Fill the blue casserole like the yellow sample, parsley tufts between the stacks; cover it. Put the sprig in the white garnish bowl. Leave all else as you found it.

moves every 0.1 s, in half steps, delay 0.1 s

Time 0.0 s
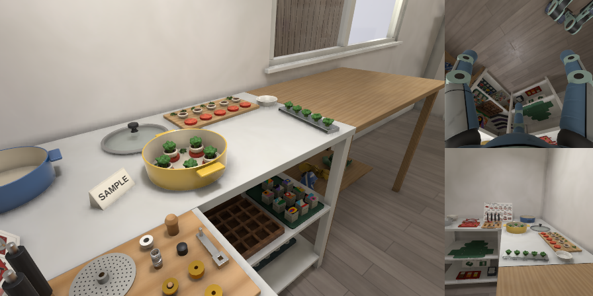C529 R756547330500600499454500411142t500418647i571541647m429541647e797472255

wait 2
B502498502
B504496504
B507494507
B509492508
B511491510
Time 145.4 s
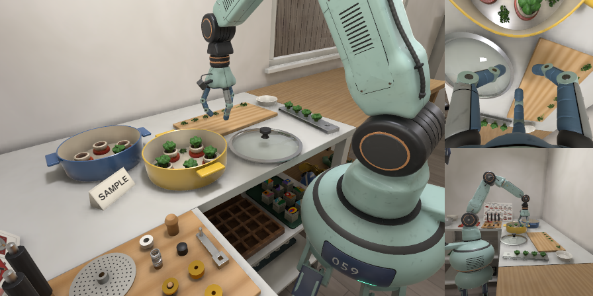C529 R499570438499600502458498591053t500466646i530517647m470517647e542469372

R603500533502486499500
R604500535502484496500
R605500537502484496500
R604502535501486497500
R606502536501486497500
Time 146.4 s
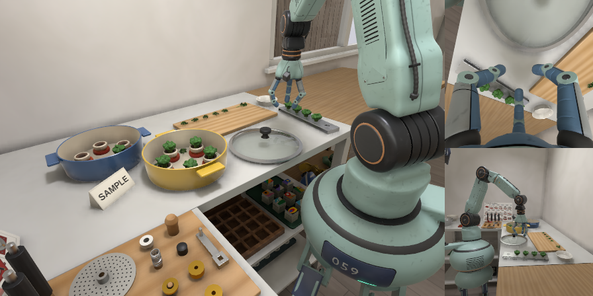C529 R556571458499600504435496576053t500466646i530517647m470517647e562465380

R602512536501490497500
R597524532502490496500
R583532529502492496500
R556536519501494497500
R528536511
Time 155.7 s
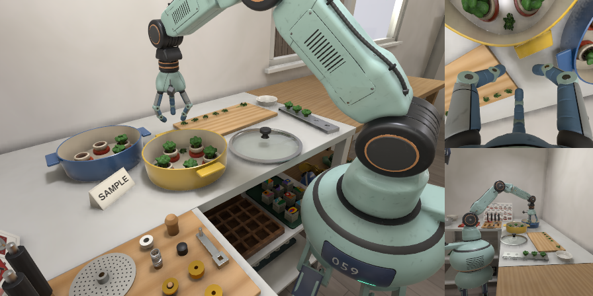C529 R458572441494600507406492533053t500466646i530517647m470518647e523483380

R601500532498512497500
R601500532501512497500
R603500533501512497500
R603500533499512498500
R603500533499512498500
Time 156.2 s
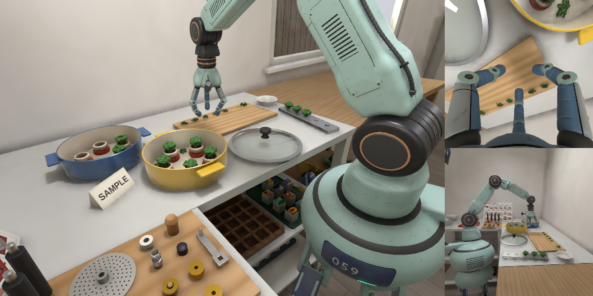C529 R487572450495600506410493543053t500466646i530517647m470518647e535475381

R601498532498510497500
R604500532498510497500
R601500532501512497500
R603500533501512497500
R601498532499510498500
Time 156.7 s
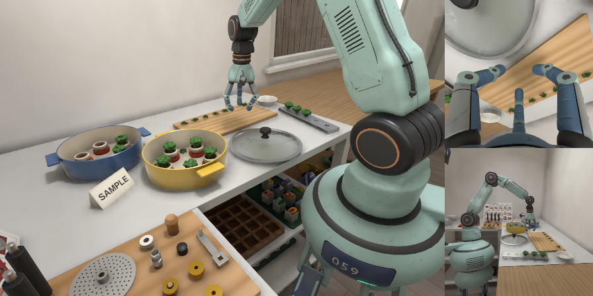C529 R518572460497600506416494554053t500466646i530517647m470518647e549470385

R604500532499510498500
R604500532501510497500
R601500532500510496500
R601500532498510497500
R603502533499510498500
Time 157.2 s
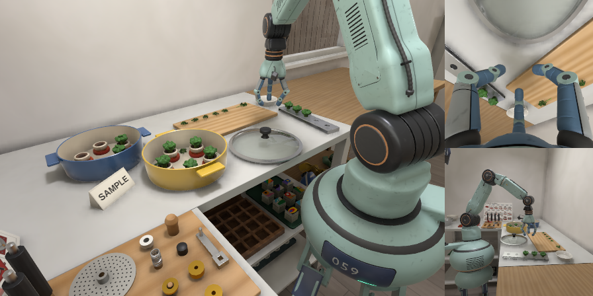C529 R544572469498600505421496561053t500466646i530517647m470518647e557469389

R604504532501510497500
R601506532501508497500
R597514532501508497500
R585522528501506497500
R558528518502504499500
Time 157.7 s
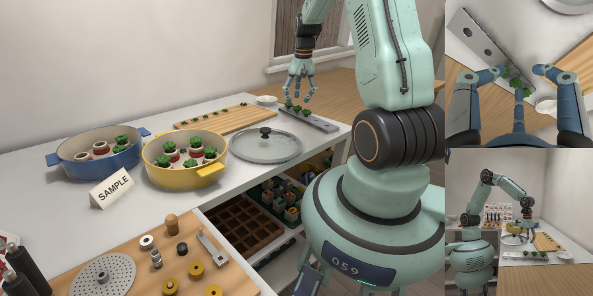C529 R572573478500600504426497567053t500466646i530517647m470518647e569471398

R534530510
R514518503499502498500
R504508502
hold
hold
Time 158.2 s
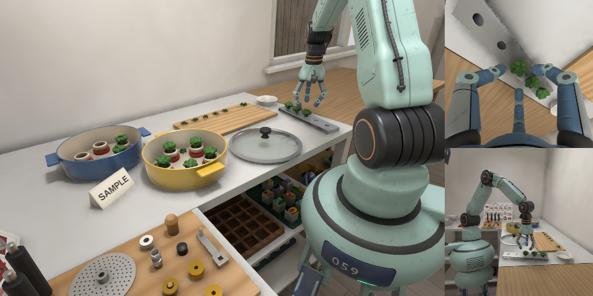C529 R581579481500600504428498569053t500466646i530517647m470518647e573474403

R499500498
hold
hold
hold
R500512500
R502524499501500502500
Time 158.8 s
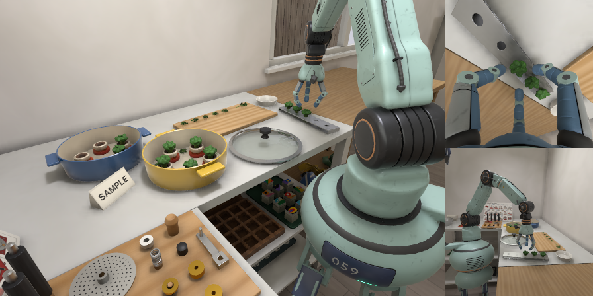C529 R581579481500600504428498569053t500466646i530517647m470518647e573474403

R502534499
R502536499t500505500i495497500m505496500
R500530500t500511500i489494500m511493500
R500520500t500511500i489494500
R500512500t500502500i497498499m503498499
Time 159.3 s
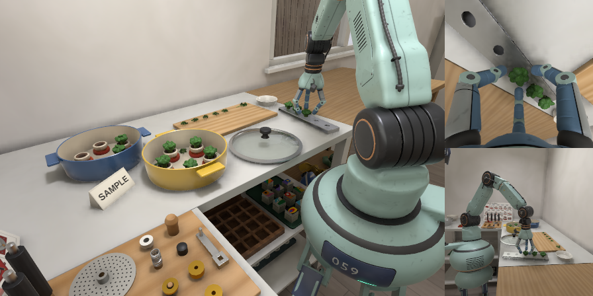C529 R581588480500600504428497569039t500473646i524514647m476514647e573476406

Rt500504498i494496497m507496497
hold
R499504498t500506498i493496497m508496497
Ri493496498
hold
R500502500m507496498
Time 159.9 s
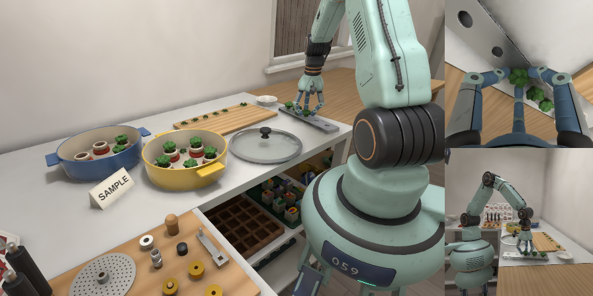C529 R581588480500600505428497569035t500474646i522513646m478513646e573476406

R500494500
R500484500
R500468500
R494454499
R474438488500498500500
R450432476500496500500
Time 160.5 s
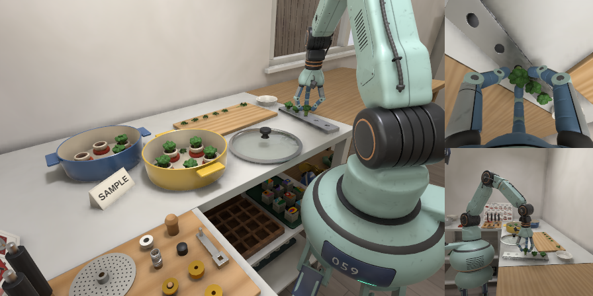C529 R580582480500600505428497569035t500474646i522513646m478513647e573474403

R428444467
R412466460501496502500
R407484459
R406492457499496503500
R406496457499496503500
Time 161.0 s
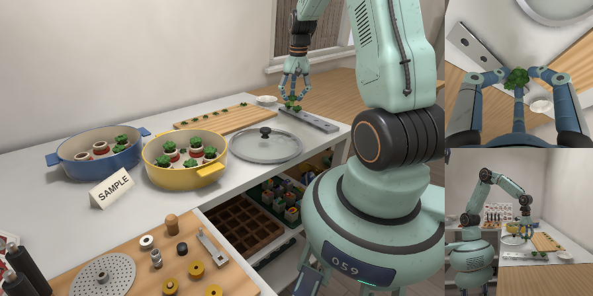C529 R558569470499600506425496567035t500474646i522513646m478513647e562467388

R403498456499496503500
R403500456499496503500
R406502457499494503500
R406500457499494503500
R405500455499496503500
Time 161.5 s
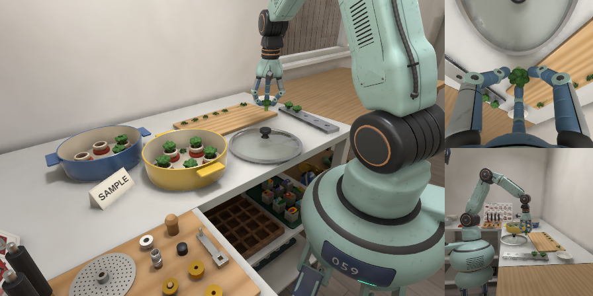C529 R534569459498600506423495563035t500474646i522513646m478513647e554467380

R403500456500496504500
R403500456500494504500
R407500459501494502500m506495497
R406500457501494502500
R405502455499494503500
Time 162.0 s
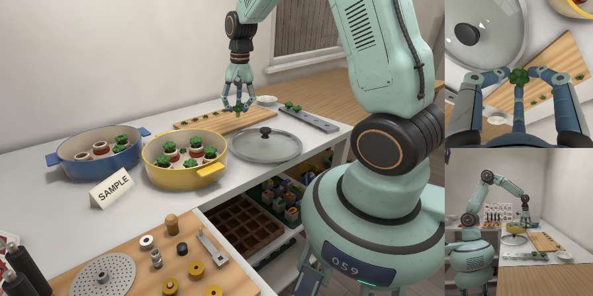C529 R507569446496600506420493560035t500474646i522513646m478512647e546467373

R404500458500494504500
R406500457500494504500
R406500457
R405500455499496503500
R403500456499494503500
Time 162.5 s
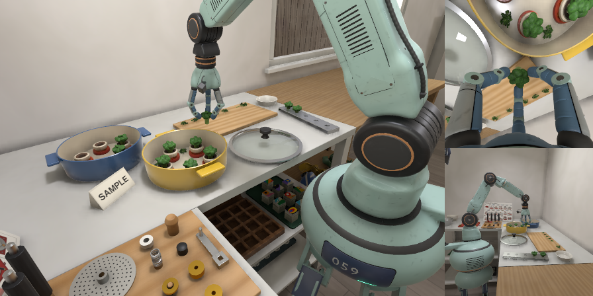C529 R481569434494600507417491556035t500474646i522513646m478512646e537471370

R405500455500494504500
R405500455502494503500
R406500457501494502500
R403500456499496503500
R407502459499496503500
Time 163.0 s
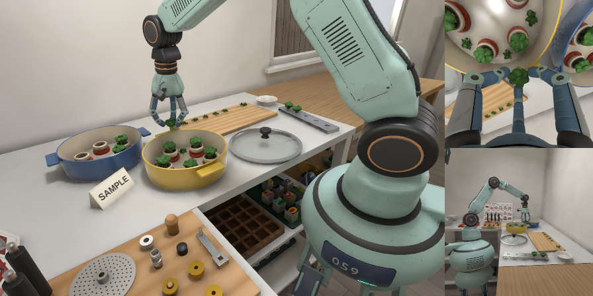C529 R455569421493599507415490551035t500474646i522513646m478512646e525478368

R406500457499494503500
R406500457502496503500
R406500457502496503500
R403502456
R406502457499496503500m507497498
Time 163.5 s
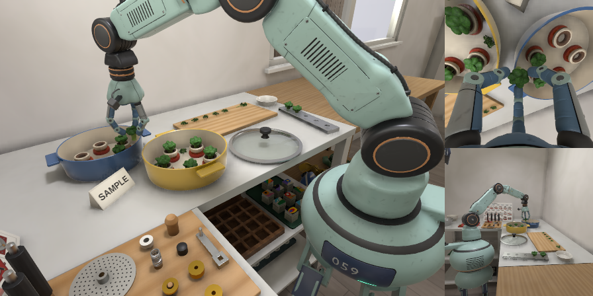C529 R428569409491599508413488548035t500474646i522513646m478512646e511490368

R412502460499496503500
R416502462499496503500
R438504472
R463504485
R481502493
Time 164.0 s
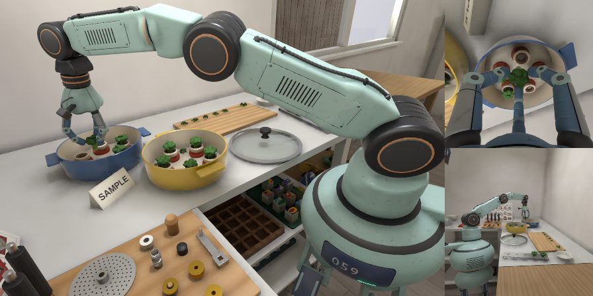C529 R406570398490599507412488545035t500474646i522513646m478512647e495513370

R494502499501500502500
hold
R500500500
hold
hold
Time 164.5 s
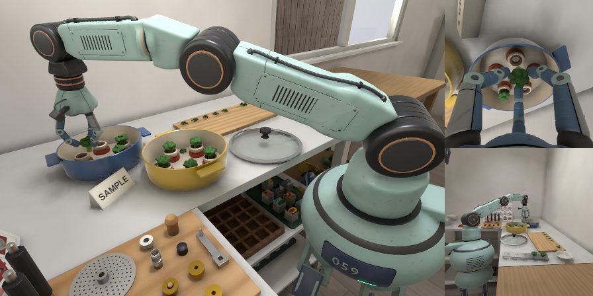C529 R403571397489599508412487545035t500474646i522513646m478512647e494518370

hold
R500514504494498499500
R501532506491498496500
R501548506492500498500
R501552502494500499500
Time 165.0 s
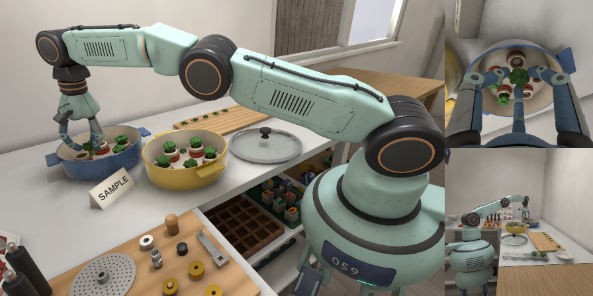C529 R404576398491600504411490545035t500474646i522513646m478512647e493522372

R500540500
R500528500t500504499i495497498m505497498
R500514500t500501500i498499500m502499500
R499504498t500499500i501501500m499501500
R500504500t500497500i503502500m497502500
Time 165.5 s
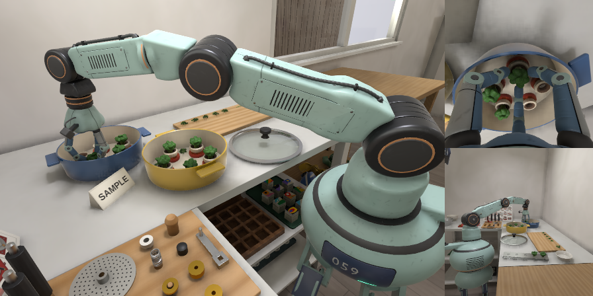C529 R404584398491600502411491545036t500474646i523513647m478513647e493522372

Rt500495500i504502500m495502500
Rt500494500i506503500m494503500
Rt500496500i504502500
Rm498502500
R500498500
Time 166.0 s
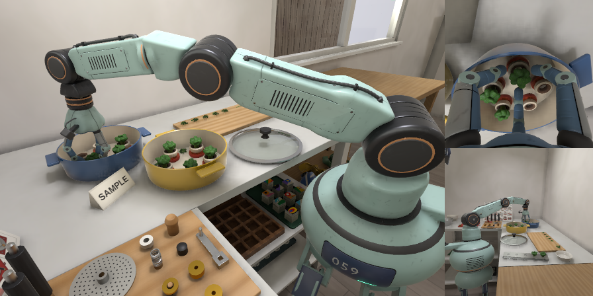C529 R404584398491600502411491545049t500467646i528516647m471516647e493522372

R501484502501502502500
R505464504502504503500
R528452518501512502500
R557450536499520498500t500498500i501501500m499501500
R578462546498526497500
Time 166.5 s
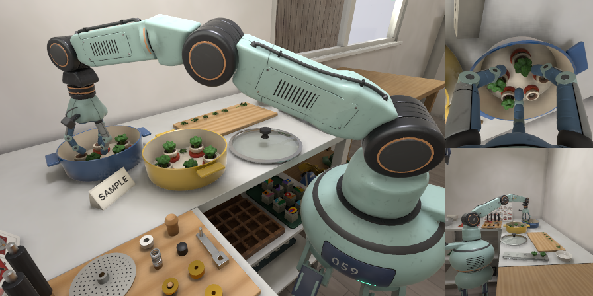C529 R408576401490599503414490551050t500467646i529516647m472517647e495514371

R590482548498528497500
R596494549499530498500
R597498551500532500500
R598500553500536500500
R598500553499538498500
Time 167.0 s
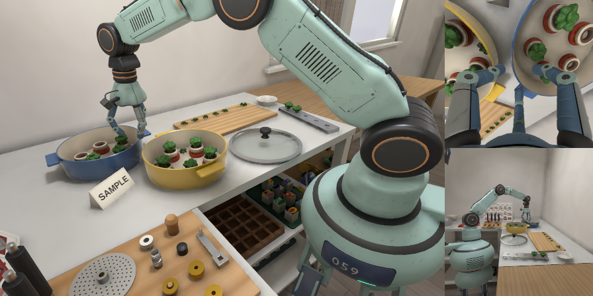C529 R436572417492600505435491576053t500465646i529517647m471518647e514488371

R594500550499538498500
R593500549500536500500
R592500547502538499500
R587500546502538499500
R588500547500538500500
